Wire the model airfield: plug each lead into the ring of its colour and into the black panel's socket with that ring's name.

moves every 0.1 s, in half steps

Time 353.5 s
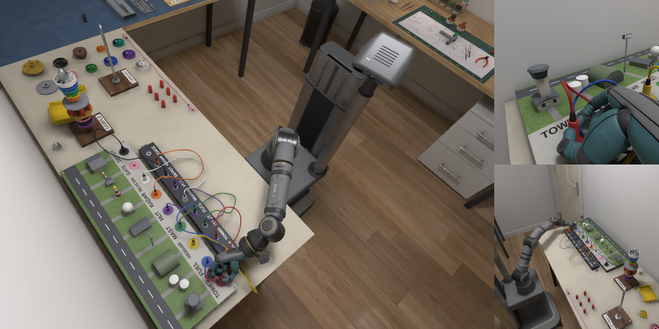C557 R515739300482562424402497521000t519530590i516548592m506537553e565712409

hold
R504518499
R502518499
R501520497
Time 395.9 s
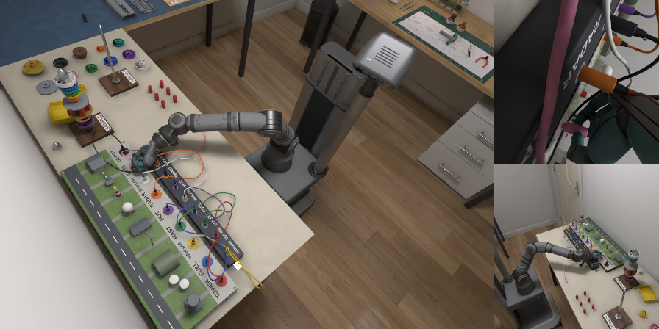C557 R433738395411545493506497400000t509533589i515549592m505538553e549706426

R496520508
hold
R498522504
R497522502
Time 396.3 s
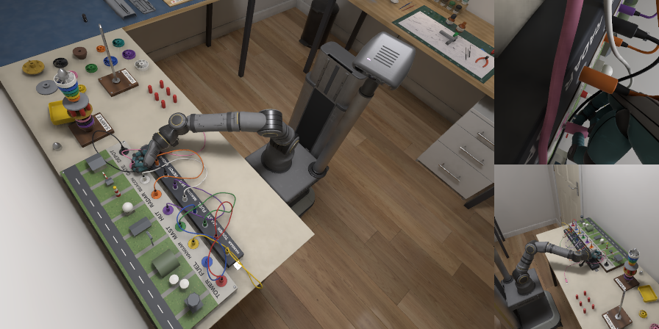C557 R434738395411545493506497400000t508533589i515549592m505538553e549706427

R494522499
R493522500
R491524504
R493524507
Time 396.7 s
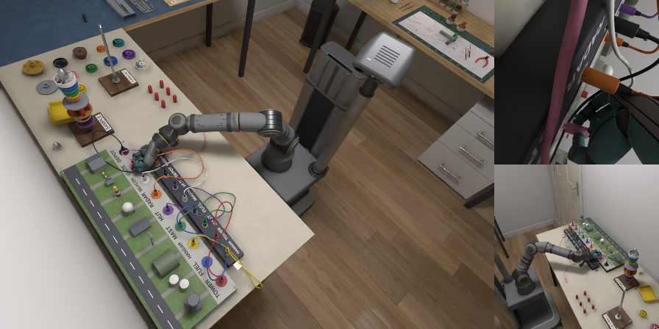C557 R433739395411545493506497400000t508533589i515549592m505538553e549706426

R494524509
R496524508
R496524505
hold
R495524503
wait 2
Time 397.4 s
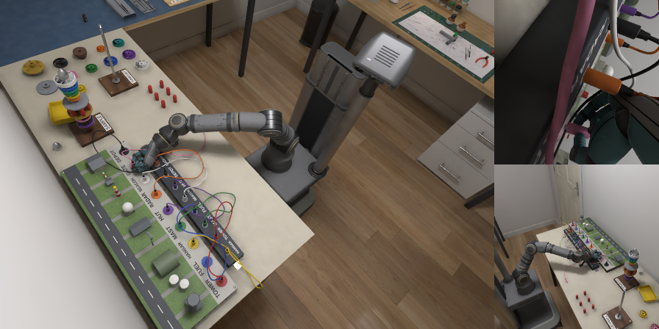C557 R434739395411545493506496400000t507533589i515549592m505538553e549706427

R495512503
R493502504i506475480
R493500504t510515490i504481487m500500502
Rt507501500i501495496m500499506
